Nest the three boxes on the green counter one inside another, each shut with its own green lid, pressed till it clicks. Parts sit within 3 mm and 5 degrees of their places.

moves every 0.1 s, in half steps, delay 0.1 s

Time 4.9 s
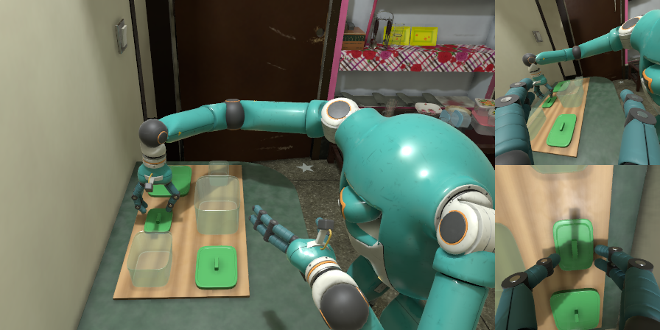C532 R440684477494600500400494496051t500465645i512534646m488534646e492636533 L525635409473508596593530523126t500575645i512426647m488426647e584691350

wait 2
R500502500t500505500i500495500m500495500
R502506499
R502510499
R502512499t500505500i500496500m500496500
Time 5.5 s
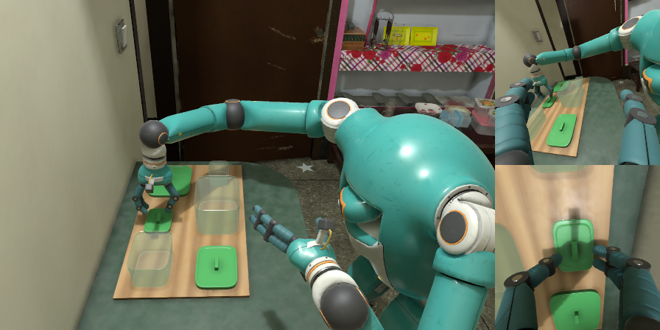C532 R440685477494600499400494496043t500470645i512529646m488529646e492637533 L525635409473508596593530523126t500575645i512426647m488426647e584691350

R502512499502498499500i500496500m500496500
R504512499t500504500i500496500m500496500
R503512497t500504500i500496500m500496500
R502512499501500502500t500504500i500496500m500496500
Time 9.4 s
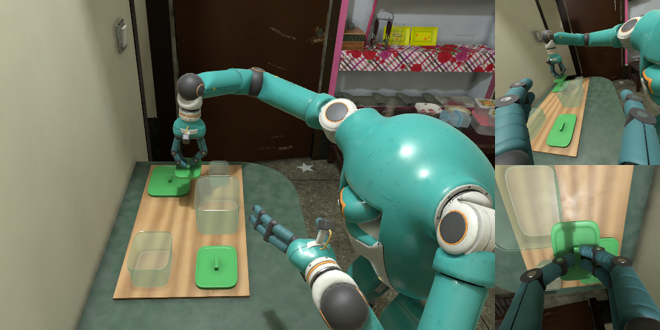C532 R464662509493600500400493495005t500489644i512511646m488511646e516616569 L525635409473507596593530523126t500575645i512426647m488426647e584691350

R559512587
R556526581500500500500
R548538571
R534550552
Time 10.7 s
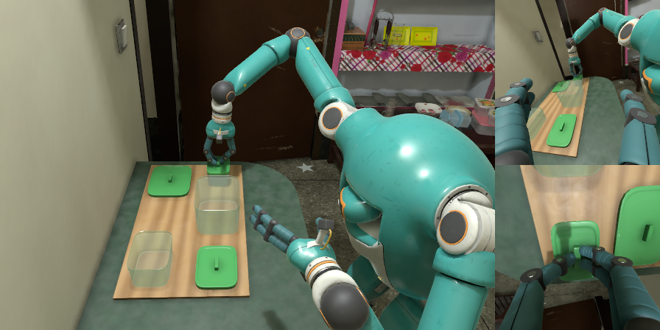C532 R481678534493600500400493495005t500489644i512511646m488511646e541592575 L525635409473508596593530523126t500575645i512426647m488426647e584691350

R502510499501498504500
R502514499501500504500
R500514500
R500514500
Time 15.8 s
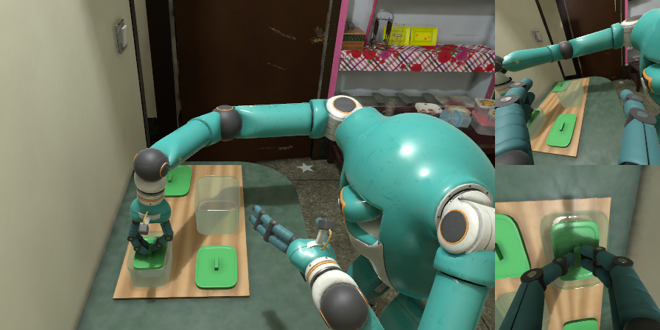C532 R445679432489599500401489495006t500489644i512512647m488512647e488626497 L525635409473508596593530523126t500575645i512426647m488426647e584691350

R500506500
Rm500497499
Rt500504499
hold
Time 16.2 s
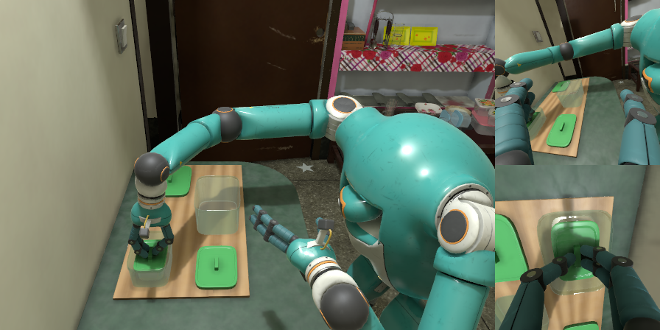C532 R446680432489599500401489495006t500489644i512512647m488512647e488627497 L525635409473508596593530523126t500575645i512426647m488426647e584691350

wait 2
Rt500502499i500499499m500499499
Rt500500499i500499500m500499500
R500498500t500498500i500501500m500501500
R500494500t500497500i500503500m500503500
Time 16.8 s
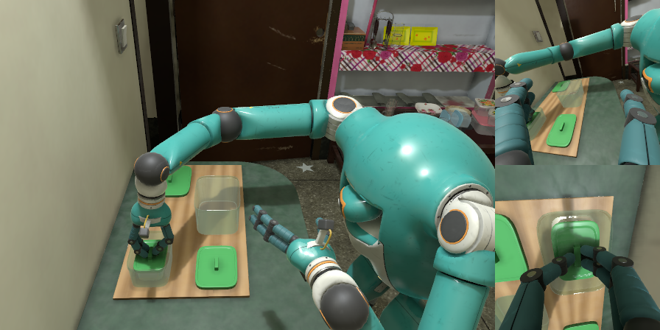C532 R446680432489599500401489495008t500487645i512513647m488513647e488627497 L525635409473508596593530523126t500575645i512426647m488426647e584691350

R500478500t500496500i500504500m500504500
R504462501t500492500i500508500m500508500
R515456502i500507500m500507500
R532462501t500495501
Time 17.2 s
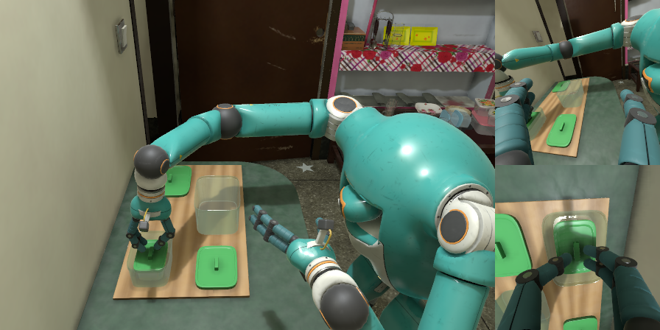C532 R447674432489599500401489495022t500480645i512519647m488519647e488623498 L525635409473508596593530523126t500575645i512426647m488426647e584691350

R555476502
R577492506501500498500
R594510507501500496500t500499500
R600522508
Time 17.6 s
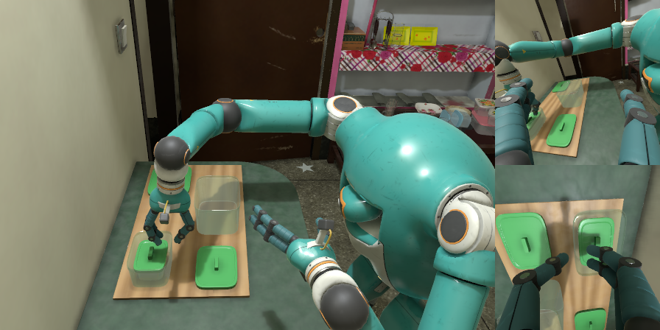C532 R462671433490599500401490495026t500478646i512522647m488522647e487623504 L525635409473507596593530523126t500575645i512426647m488426647e584691350

R600536506501500496500
R593544505
R572550503501500496500
R549552504
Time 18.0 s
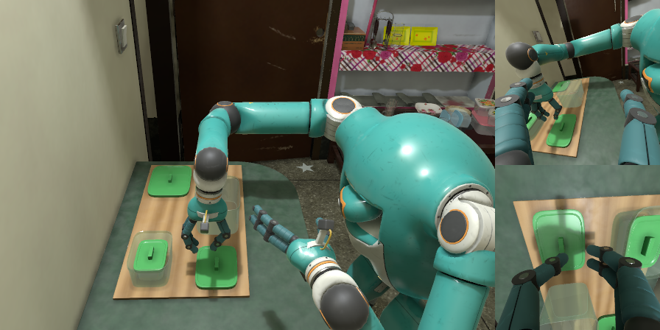C532 R482680434492600500400492495027t500477646i512522647m488522647e487629508 L525635409473507596593530523126t500575645i512426647m488426647e584691350

R526542503
R511528501
R502514499
hold
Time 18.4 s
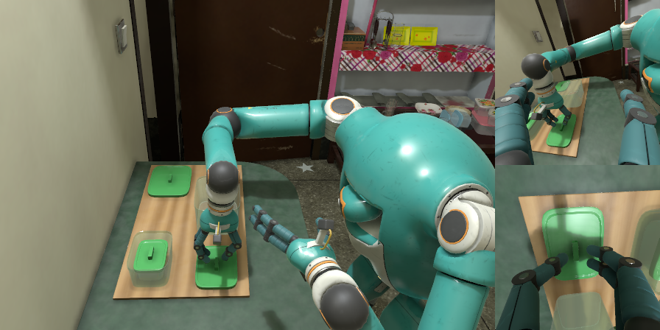C532 R485687434492600500400492495027t500477646i512522647m488522647e487632508 L525635409473508596593530523126t500575645i512426647m488426647e584691350

hold
hold
R502512499499500498500t500505500i500494500m500494500
R504522499
R502522499499500498500t500505500i500494500m500494500
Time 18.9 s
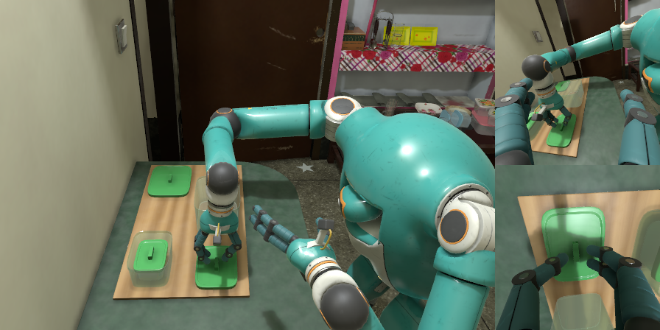C532 R486688434493600500400493495022t500480646i512519647m488519647e488634508 L525635409473508596593530523126t500575645i512426647m488426647e584691350

R501514498t500505500i500494500m500494500
R500510500t500505500i500494500m500494500
R500508500t500505500i500494500m500494500
Rt500505500i500499499m500499499
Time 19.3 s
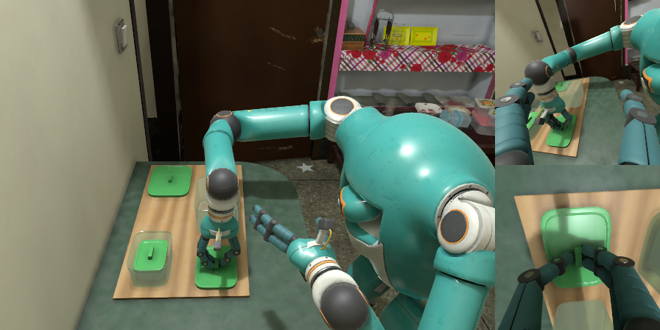C532 R486691434494600500400494495012t500485646i512514648m488514647e488635508 L525635409473508596593530523126t500575645i512426647m488426647e584691350

Rt500505500
R499510502t500505500
Rt500505500
Rt500506500
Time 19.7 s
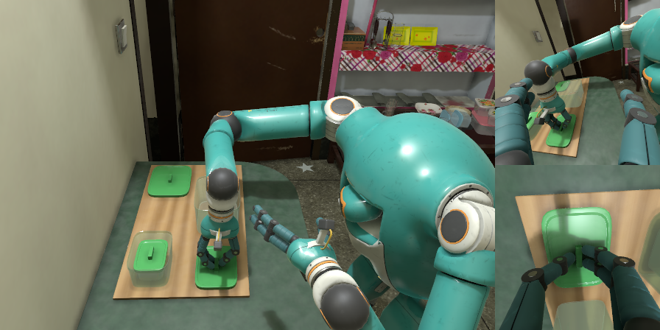C532 R486691434494600500400494495008t500489646i512515647m488515647e488635508 L525635409473508596593530523126t500575645i512426647m488426647e584691350

Rt500506500
Rt500505497i500494498m500494498
Rt500510494i500489496m500489496
Rt500513492i500485494m500485494
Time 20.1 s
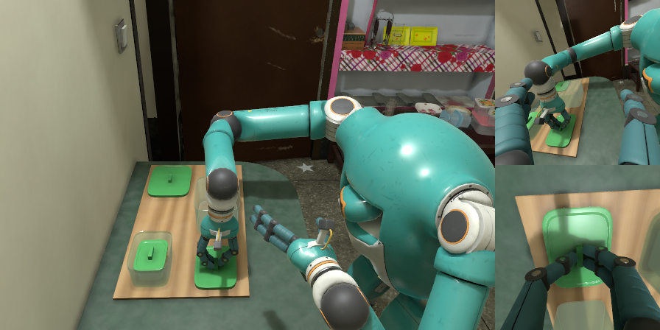C532 R486691434494600500400494495005t500492645i512514647m488514647e488635508 L525635409473508596593530523126t500575645i512426647m488426647e584691350

R499504502m500487495
R501502502t500513494i500488495
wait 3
R500488500
R498470501
R494444500
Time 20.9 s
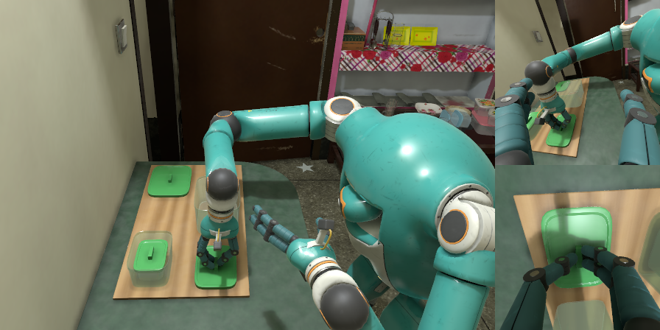C532 R486689434494600500400494495005t500492645i512513646m488513646e488633508 L525635409473508596593530523126t500575645i512426647m488426647e584691350

R485426500
R468424499
R449436497
R427454495
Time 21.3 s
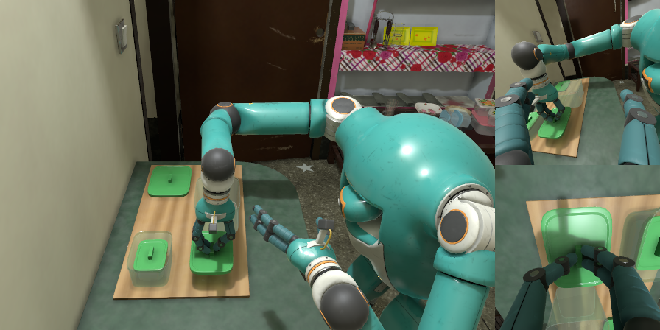C532 R481675434494600500400494495005t500492645i512513646m488513646e487625507 L525635409473508596593530523126t500575645i512426647m488426647e584691350

R411470495
R400486494
R398498493
R408506494498502501500
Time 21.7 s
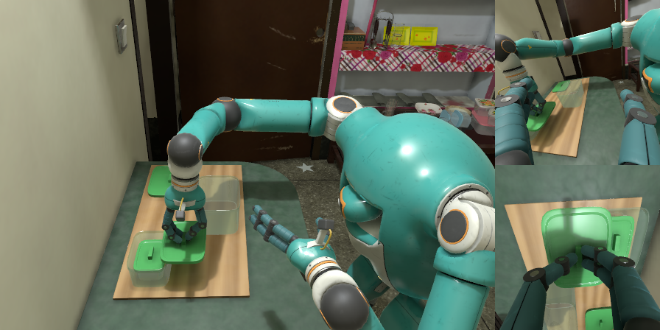C532 R461669433494600500400494495005t500492645i512513646m488513646e487622502 L525635409473508596593530523126t500575645i512426647m488426647e584691350

R425508495
R451510498
R472510498
R487508500
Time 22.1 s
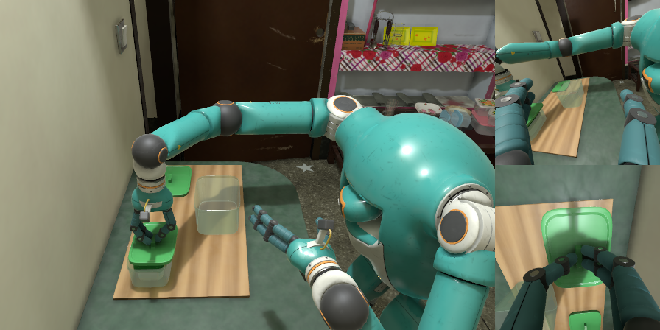C532 R447671432494600500400494496005t500492645i512513646m488513646e488622496 L525635409473508596593530523126t500575645i512426647m488426647e584691350

hold
hold
hold
hold
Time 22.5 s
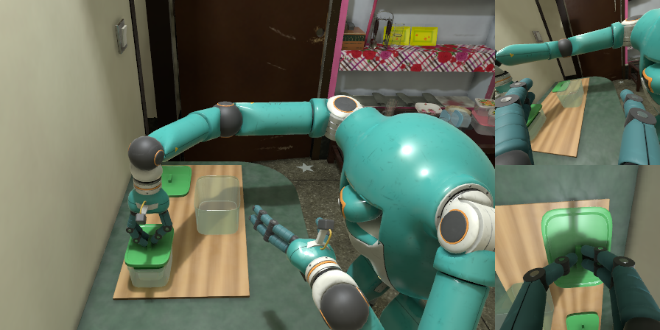C532 R446671432494600500400494496005t500492645i512513646m488513646e488622496 L525635409473508596593530523126t500575645i512426647m488426647e584691350

R499508498502500499500
R497514497504498499500
R498516499
R499516498
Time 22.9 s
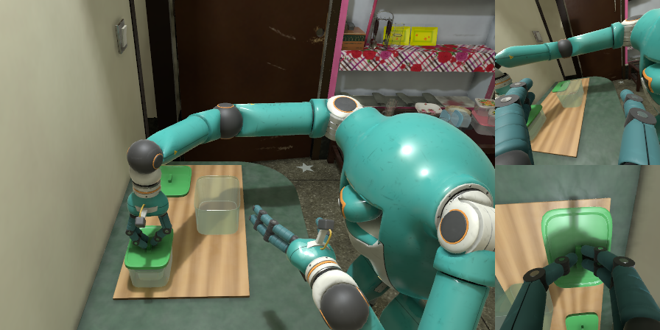C532 R446674432494600501400494495005t500492645i512513646m488513646e488623495 L525635409473508596593530523126t500575645i512426647m488426647e584691350

R500516500
R500516500
R500518500
R500524500
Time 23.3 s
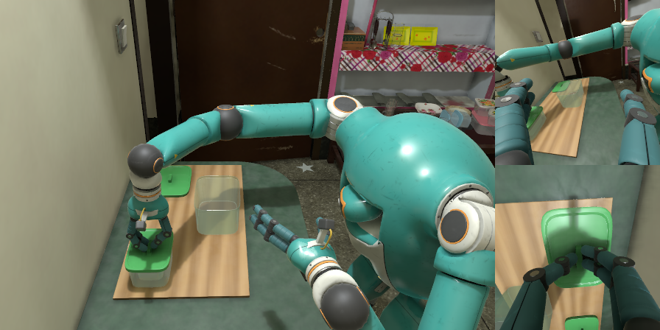C532 R446675432494600501400494495004t500492644i512513646m488514646e488624495 L525635409473508596593530523126t500575645i512426647m488426647e584691350

R500528500
R498528501
R498528501
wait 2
R498498501
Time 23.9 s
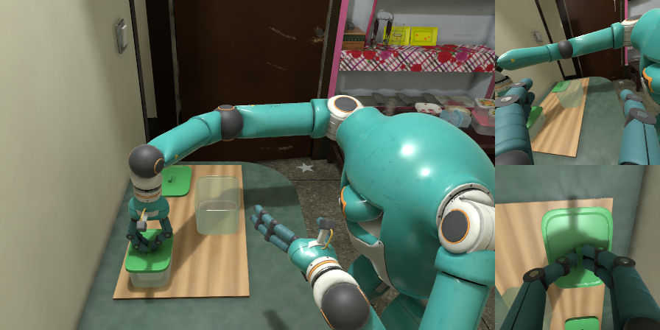C532 R446676432494600500400494495004t500492644i512514646m488514646e488624495 L526635409473508596593530523126t500575645i512426647m488426647e585691351

R499468502
R504432507
R513410515
R524408530
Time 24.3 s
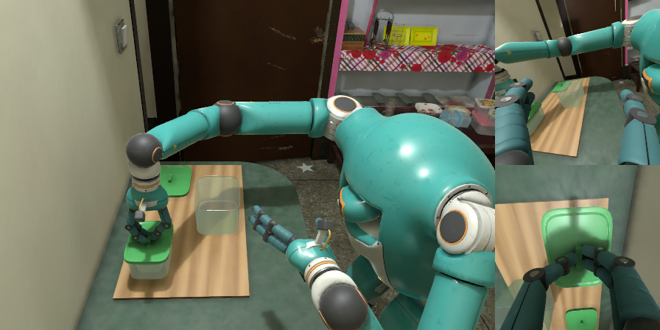C532 R447664433494600501400494495005t500491645i512513646m488513646e488618496 L525635409473507596593530523126t500575645i512426647m488426647e584691350

R533416547
R542432565e503444580
R552448576e507446594
R559468585e513468600 Le499500498
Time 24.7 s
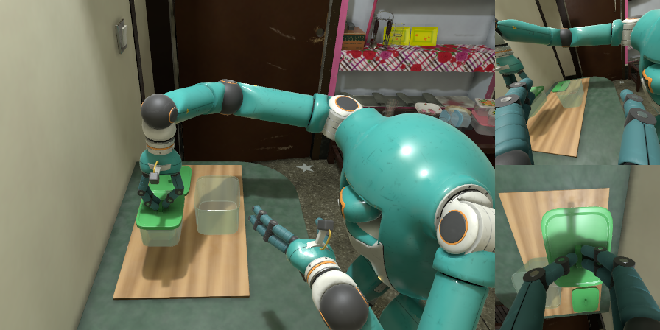C532 R456649446494600501400494495005t500491645i512513646m488513646e489608512 L525635409473507596593529523126t500575645i512426647m488426647e584692350

R562482588e515484600
R562488588t500514493i500489496m500489496
R562502590
R562500588
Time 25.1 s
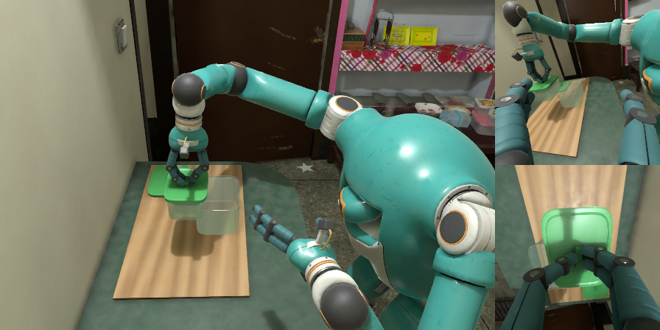C532 R470647465494600501400494495005t500492645i512513646m488513646e494606534 L525635409473507596593530523126t500575645i512426647m488426647e584691350

R561500586
R554502576
R544504562
R527510540
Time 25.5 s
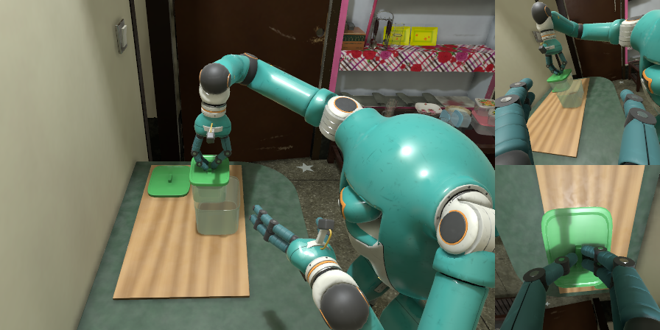C532 R481647481494600501400494495005t500492645i512513646m488513646e503605551 L525635409473507596593530523126t500575645i512426647m488426647e584691350

R515512521501500498500
hold
R501504502
hold
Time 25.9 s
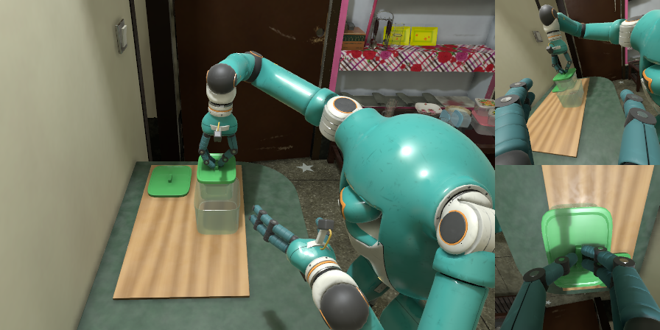C532 R483649483495600501400495495005t500492645i512513646m488513646e505605554 L525635409473508596593530523126t500575645i512426647m488426647e584691350

R500500500
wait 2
R500508500t500512494i500491497m500491497
R502520499t500510495i500492497m500493497
R502540501t500509496i500493498m500493498
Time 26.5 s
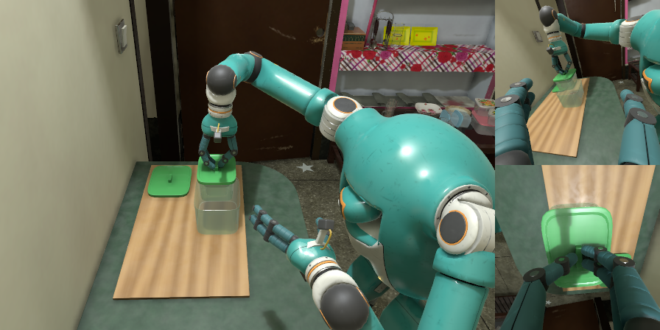C532 R484651483495600501400495495005t500491645i512514647m488514647e505606554 L525635409473508596593530523126t500575645i512426647m488426647e584691350

R501558502t500508496m500494498e503514510
R500570500t500508497i500494498e503514511
R500576500t500507497m500494498
R500568500i500494498
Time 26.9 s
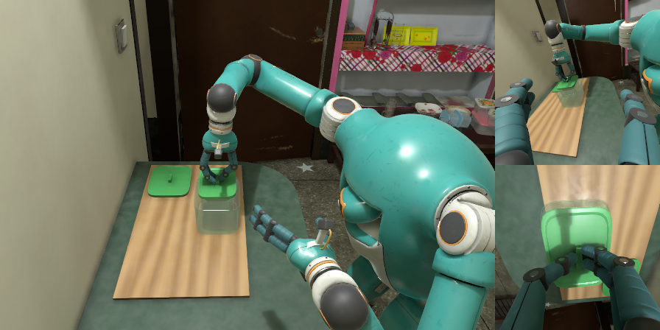C532 R484665484496600501400496495006t500491645i512514647m488514647e505610555 L525636409473508596593529523126t500575645i512426647m488426647e584692350

R499552498m500495498
R499536498i500495498
R500522500
R500512500t500507497
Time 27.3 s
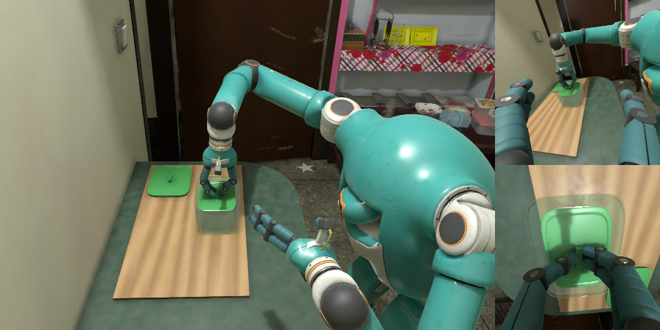C532 R484674483495600501400496495006t500491645i512514647m488514647e504613555 L525635409473508596593530523126t500575645i512426647m488426647e584691350

R500506500
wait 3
Rt500503498i500497499m500498499
Rt500501500i500499500m500499500
R500498500t500498500i500502500m500501500
R500494500t500497500i500503500m500503500
R500478500t500496500i500504500m500504500
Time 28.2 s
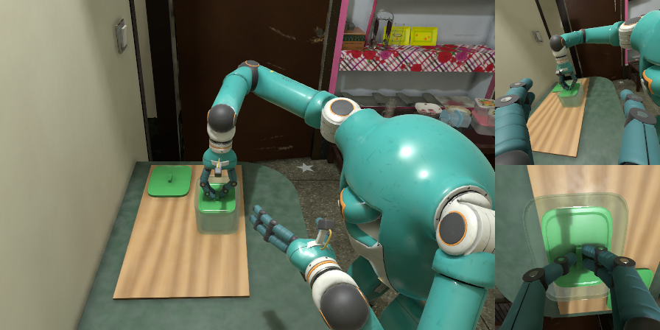C532 R484674483495600501400496495009t500489645i512515647m488515647e504613555 L525635409473508596593530523126t500575645i512426647m488426647e584692350

R497462503t500490500i500508500m500508500
R489458512t500490500i500505500m500505500
R476464526
R457474546498500499500
